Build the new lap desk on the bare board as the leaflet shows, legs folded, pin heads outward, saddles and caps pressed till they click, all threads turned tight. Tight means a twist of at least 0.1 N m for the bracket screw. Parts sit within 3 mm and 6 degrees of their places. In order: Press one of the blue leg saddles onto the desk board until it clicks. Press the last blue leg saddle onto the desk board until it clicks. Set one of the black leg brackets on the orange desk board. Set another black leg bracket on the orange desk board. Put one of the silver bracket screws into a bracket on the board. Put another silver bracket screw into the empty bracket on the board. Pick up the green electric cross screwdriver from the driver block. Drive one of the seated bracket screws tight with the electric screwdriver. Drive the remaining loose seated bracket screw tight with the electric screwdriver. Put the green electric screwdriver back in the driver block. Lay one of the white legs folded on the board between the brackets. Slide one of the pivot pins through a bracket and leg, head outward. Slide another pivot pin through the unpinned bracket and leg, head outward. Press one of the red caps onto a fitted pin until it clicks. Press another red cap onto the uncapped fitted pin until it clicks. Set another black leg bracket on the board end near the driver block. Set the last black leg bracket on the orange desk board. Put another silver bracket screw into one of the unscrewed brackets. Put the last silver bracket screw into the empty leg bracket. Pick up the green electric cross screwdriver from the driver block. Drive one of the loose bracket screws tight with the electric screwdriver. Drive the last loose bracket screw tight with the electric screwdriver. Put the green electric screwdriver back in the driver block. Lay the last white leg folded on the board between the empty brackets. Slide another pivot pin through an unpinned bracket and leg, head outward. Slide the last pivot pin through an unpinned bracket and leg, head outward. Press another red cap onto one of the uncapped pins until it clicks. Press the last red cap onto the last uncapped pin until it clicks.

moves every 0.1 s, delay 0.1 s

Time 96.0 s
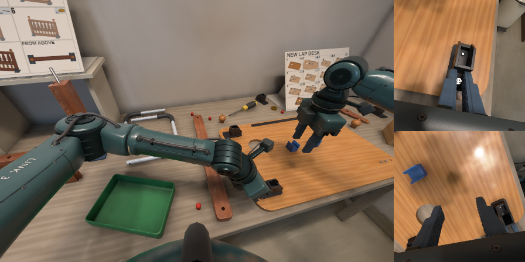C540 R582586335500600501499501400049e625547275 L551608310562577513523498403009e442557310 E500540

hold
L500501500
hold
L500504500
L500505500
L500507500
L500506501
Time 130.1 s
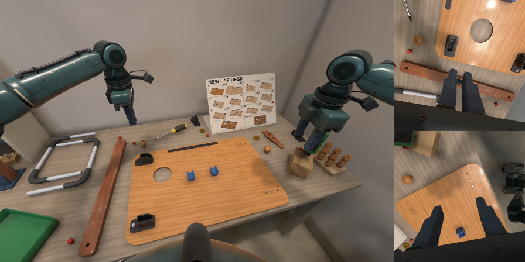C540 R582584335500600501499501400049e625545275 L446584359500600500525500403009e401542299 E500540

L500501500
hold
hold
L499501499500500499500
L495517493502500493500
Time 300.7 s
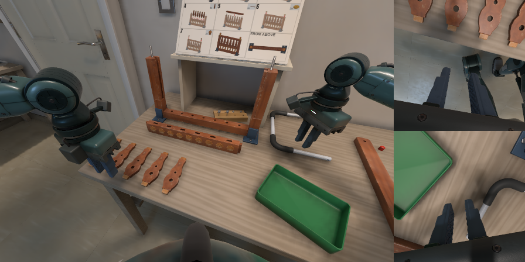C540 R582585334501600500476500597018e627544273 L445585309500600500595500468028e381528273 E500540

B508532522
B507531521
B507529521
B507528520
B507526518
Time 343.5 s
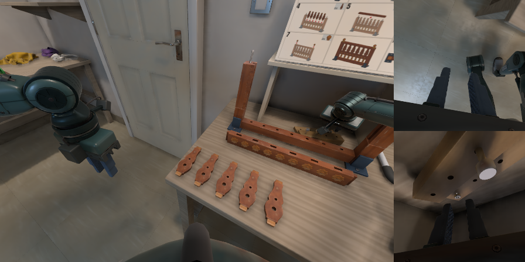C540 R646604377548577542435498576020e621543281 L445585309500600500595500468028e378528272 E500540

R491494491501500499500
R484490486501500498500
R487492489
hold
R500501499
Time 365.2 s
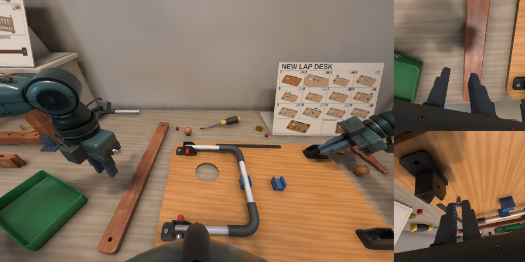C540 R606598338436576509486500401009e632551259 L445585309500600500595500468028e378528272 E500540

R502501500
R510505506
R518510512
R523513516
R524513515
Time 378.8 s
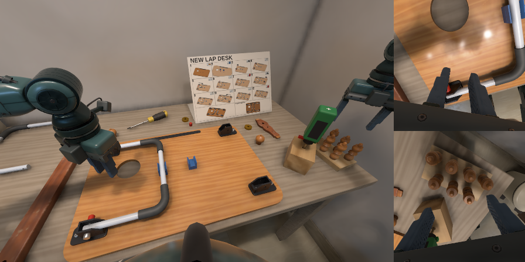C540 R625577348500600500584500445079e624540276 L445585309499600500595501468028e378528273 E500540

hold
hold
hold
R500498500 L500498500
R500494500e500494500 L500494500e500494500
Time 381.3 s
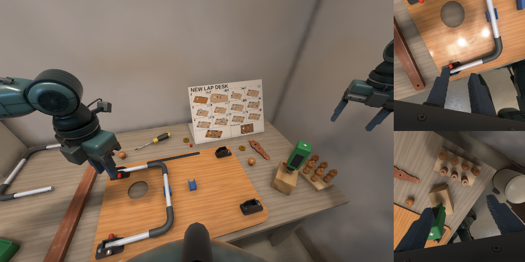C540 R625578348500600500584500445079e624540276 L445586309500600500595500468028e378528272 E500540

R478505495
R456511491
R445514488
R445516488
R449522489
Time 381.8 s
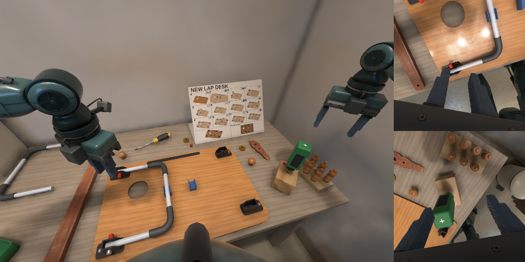C540 R608582345501600500584499445079e625542274 L445586309500600500595500468028e378528272 E500540

R455526490500499501500e499506502
R472518494
R489506497
hold
hold
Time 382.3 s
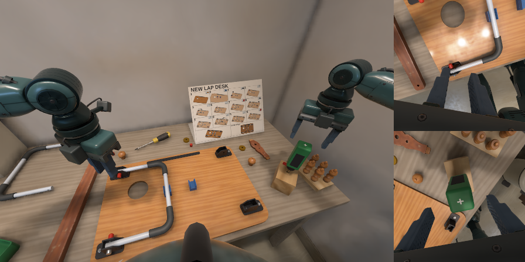C540 R592590341500600500584500446079e625545275 L445586309500600500595500468028e378528272 E500540

hold
hold
R501512501
R502523501501501500500
R502529500
R501528500
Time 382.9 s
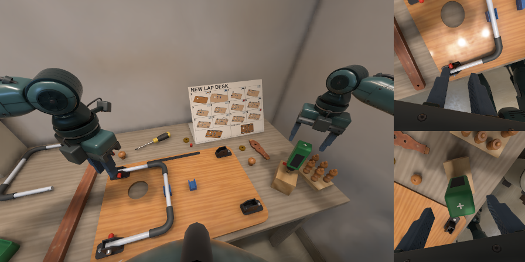C540 R593594342500600500584500445079e625546275 L445586309500600500595500468028e378528272 E500540

R500526500
R500523500
R501518500
R501515500
R500508500
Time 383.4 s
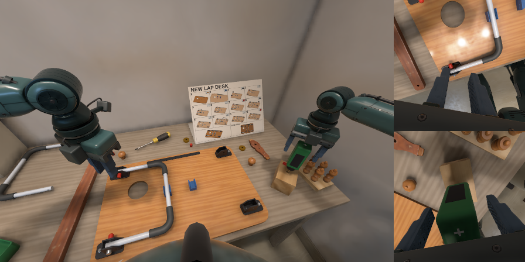C540 R593607342500600501584500445079e625550274 L445586309500600500595500468028e378528272 E500540

hold
hold
R500500500
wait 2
R500500501
R499500501
hold
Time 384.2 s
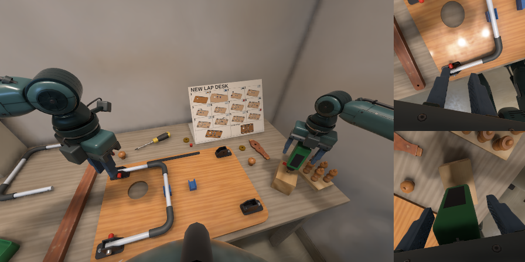C540 R593609342500600501584500445079e625551274 L445586309500600500595500468028e378528272 E500540

hold
hold
R500500500500500500460
R500500500500500500460
R500500500500500500460
R500500500500500500460
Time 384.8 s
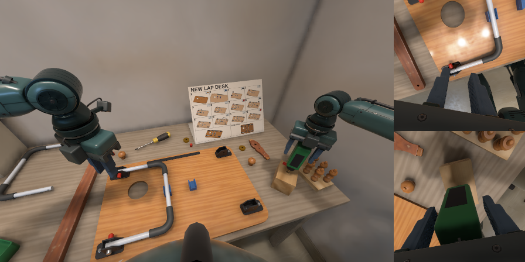C540 R593609342500600501584500445064e625551274 L445586309500600500595500468028e378528272 E500540

R500500500500500500460
R500500500500500500460
R500500500500500500460
R500500500500500500490
R500500500500500500490
R500500500500500500490
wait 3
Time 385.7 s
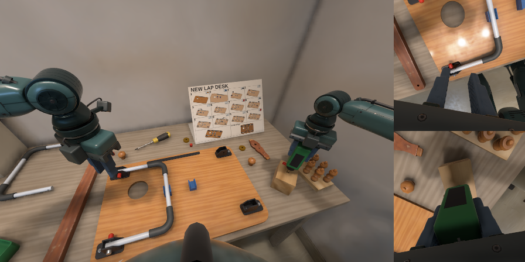C540 R593609342500600501584500445042e625551274 L445586309500600500595500468028e378528272 E500540

hold
R500487500
R500475500
R500466501
R500466500
R500467500e500486502
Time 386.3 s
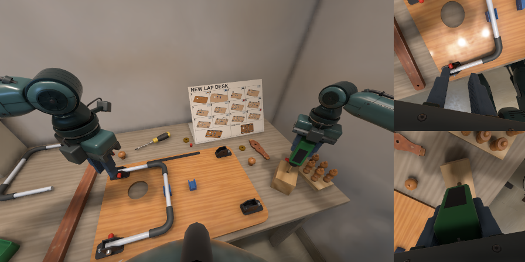C540 R593601342500600501584500445042e625549274 L445586309500600500595500468028e378528272 E500540

R498469498500499500500e500487501
R485475489500495499500
R471483478500490499500
R463493471500487499500
R461500470499487500500
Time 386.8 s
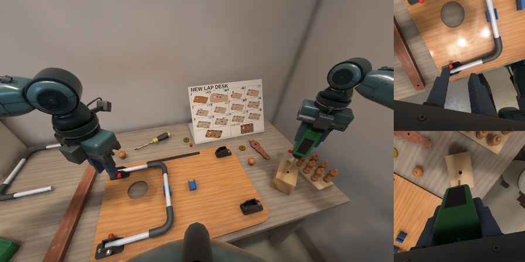C540 R587588337501600501587499451042e625544274 L445585309499600500595500468028e378528272 E500540

R461508470499489500500
R462513470499490501500
R465517470499490501500
R469519472499491502500
R480513482
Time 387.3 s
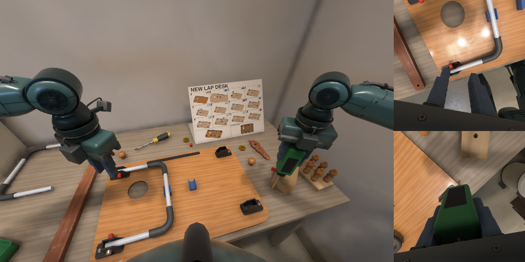C540 R568592322501600500595499470042e625546275 L445586309500600500595500468028e378528272 E500540

R492505493
hold
hold
R495507498
R490515495e496504505
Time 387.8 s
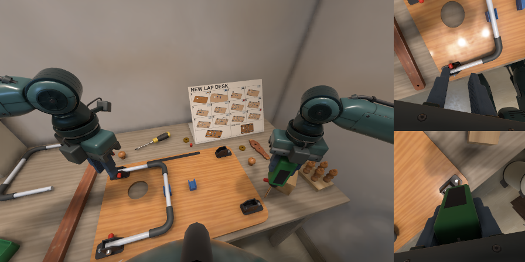C540 R562596317500600500597500474042e624548276 L445586309500600500595500468028e378528272 E500540

R491518495499500500500e496504505
R495514497e500502501
R499510499
R500507500
R500507500
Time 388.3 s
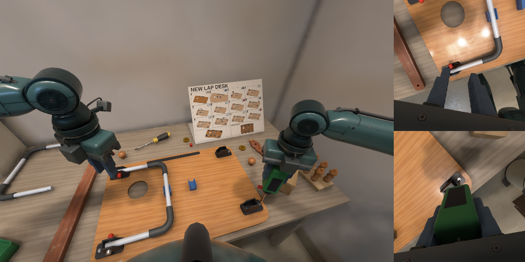C540 R559604316500600499597500474042e623550277 L445585309499600500595500468028e378528272 E500540

R500506500
R500504499
hold
hold
hold
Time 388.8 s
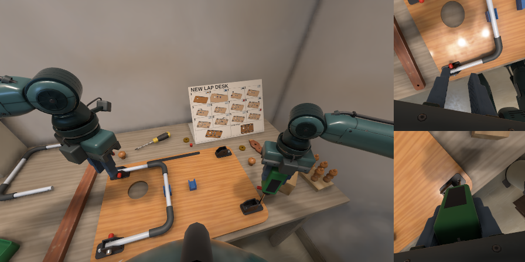C540 R559605316500600500597500474042e623550278 L445585309500600500595500468028e379528273 E500540

hold
R500505499
hold
hold
hold
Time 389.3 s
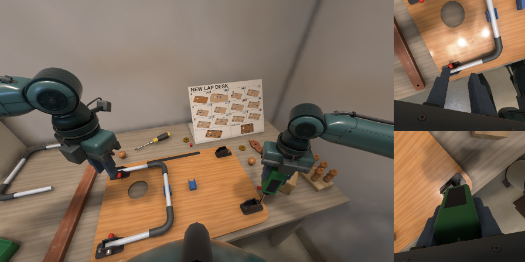C540 R559605316500600500597500474042e623550278 L445585309500600500595500468028e379528273 E500540

hold
hold
hold
hold
R501505499
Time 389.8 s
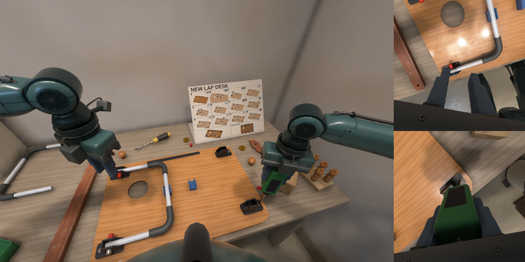C540 R559605316500600500597500474042e623550278 L445585309500600500595500468028e378528273 E500540

hold
hold
hold
hold
hold
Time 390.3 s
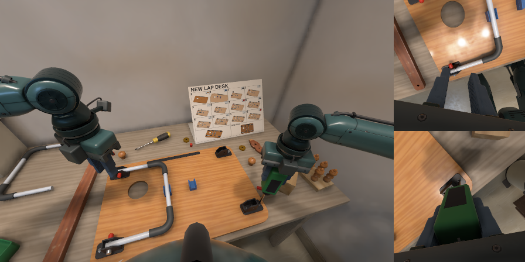C540 R559606316500600500597500474042e623550277 L445585309500600500595500468028e379528273 E500540

hold
hold
hold
R500505499
hold
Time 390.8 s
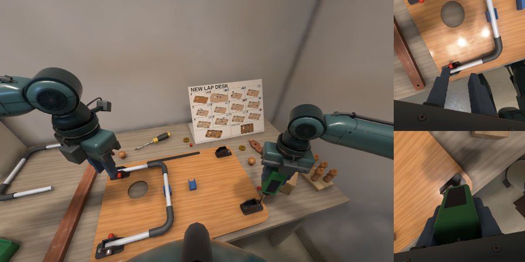C540 R559606316500600500597500474042e623550277 L445585309500600500595500468028e379528273 E500540

hold
hold
hold
hold
hold
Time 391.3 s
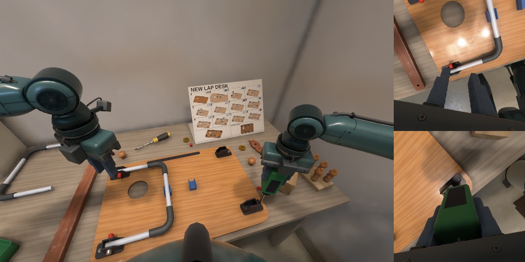C540 R559606316500600500597500474042e623551278 L445585309500600500595500468028e378528273 E500540

hold
hold
hold
hold
R501505499
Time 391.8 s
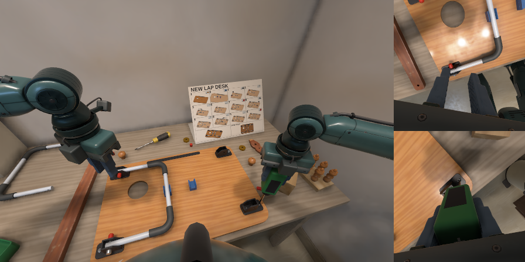C540 R559606316500600500597500474042e623551277 L445585309500600500595500468028e378528273 E500540

hold
hold
hold
hold
hold
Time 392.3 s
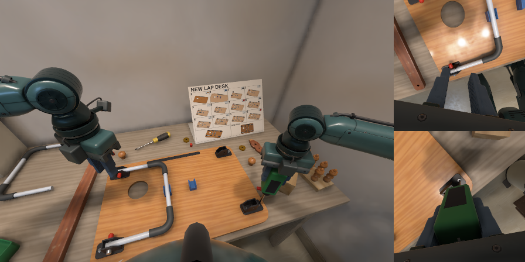C540 R559606316500600500597500474042e623551277 L445585309500600500595500468028e379528273 E500540

hold
hold
hold
hold
hold
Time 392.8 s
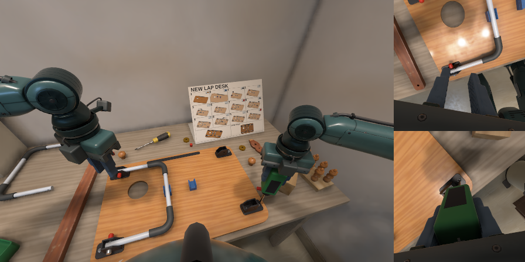C540 R559606316500600500597500475042e623551277 L445585309500600500595500468028e379528273 E500540

hold
hold
hold
hold
hold
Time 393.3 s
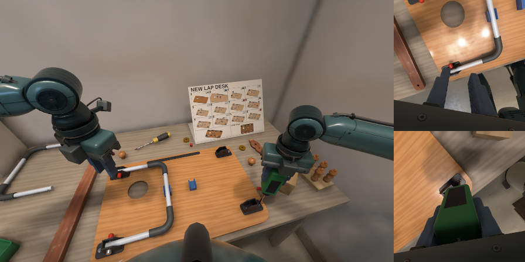C540 R559606316500600500597500476042e623551277 L445585309500600500595500468028e379528273 E500540

hold
R500501500499501500500
R500498500499499500500
R500496500
R500495499500499500500
R500495499
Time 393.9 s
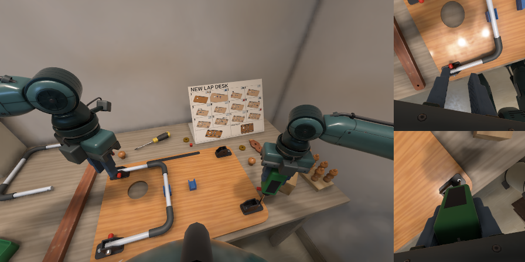C540 R559606316500600499597500477042e623551277 L445585308499600500595500468028e378528272 E500540

hold
hold
R500483500
R499467503500501500500
R496465518500507500500
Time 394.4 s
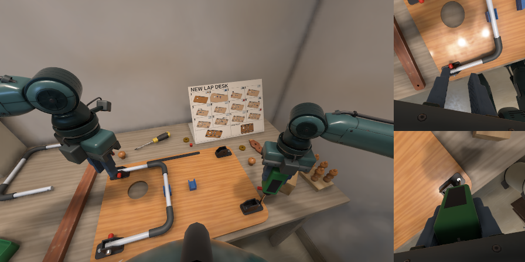C540 R559603316500600499597500478042e623550277 L445585309499600500595500468028e378528272 E500540

R492474534500512500500
R489483544500515500500
R488488547500514500500
R488493547501513500500e474495527
R488496548501512500500e473495525
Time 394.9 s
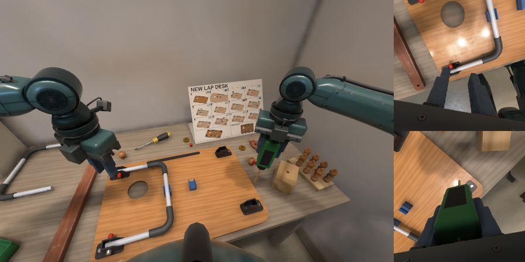C540 R555590332499600499591500459042e614546288 L445585309499600500595501468028e378528272 E500540

R488500548501512500500e470496525
R488502548501511500500
R489503548501511500500
R489505548501512499500
R489510548501512499500
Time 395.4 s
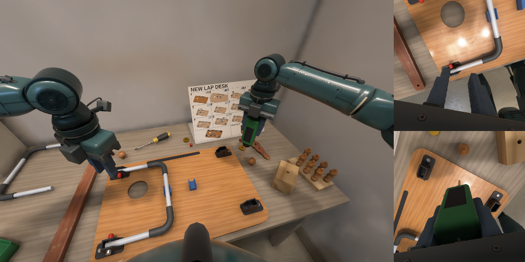C540 R549590357499600499581501441042e598545301 L445585309499600500595501468028e378528272 E500540

R490513544501512499500
R494509527501508499500
R499503510
hold
hold
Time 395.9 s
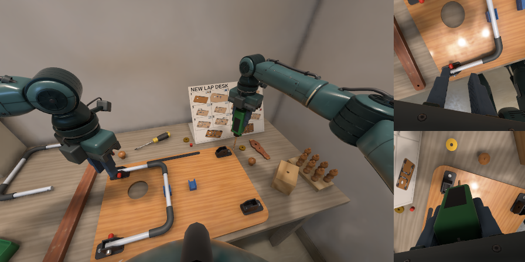C540 R545595374500600499570500429042e581545309 L445585309499600500595500468028e379528272 E500540

R495509510
R491517519
R490521518500499500500
R494519511
R498514505
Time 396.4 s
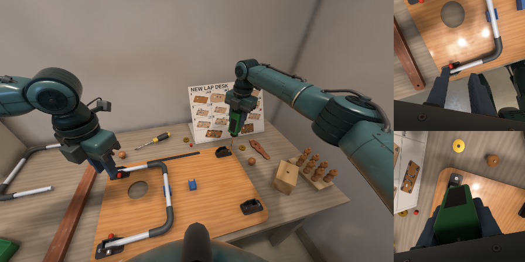C540 R542601379500600499570500429042e572547311 L445585308500600500595500468028e379528272 E500540

R500509502
R500507500
R500507500
hold
R500508501
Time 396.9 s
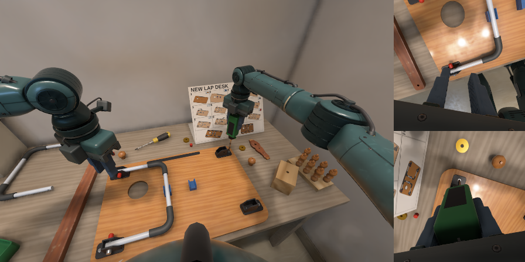C540 R542605381500600500571500429042e569549311 L445585309500600500595500468028e379528273 E500540

hold
hold
R500508500
hold
hold
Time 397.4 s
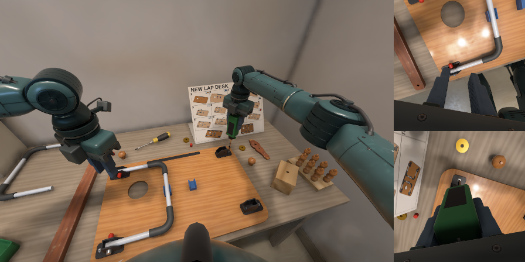C540 R542605381500600499571500429042e568549312 L445585309500600500595500468028e379528273 E500540

hold
hold
hold
hold
hold
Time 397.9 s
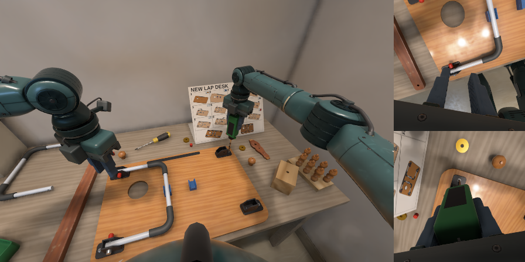C540 R542605381500600499571500429042e568550311 L445585309500600500595500468028e378528273 E500540

R500507500
hold
R500507500
hold
hold
